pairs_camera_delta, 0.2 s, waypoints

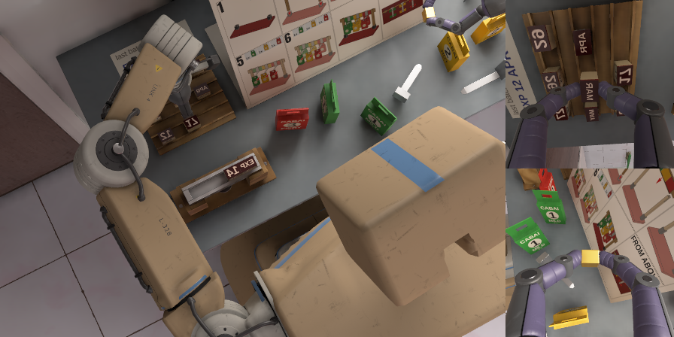R 320 -278 1262, -74 21 64, -13 -98 18, 14, tips 0 -15 145, 0 15 146. L -141 -138 1360, -1 18 98, 40 90 -16, 14, tips 0 15 145, 0 -15 146. Base. Camera 1377, 0 -18 -98

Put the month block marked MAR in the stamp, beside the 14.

R: position x=+0 y=+0 z=+0 grip=-13 thumb thumb_x=+0 thumb_y=+20 thumb_z=-9 index index_x=+0 index_y=-29 index_z=-16 | L: position x=+6 y=+12 z=-17 rotation rx=-0.1 ry=+2.8 rz=+15.2 grip=-14 thumb thumb_x=+0 thumb_y=-16 thumb_z=-7 index index_x=+0 index_y=+23 index_z=-11
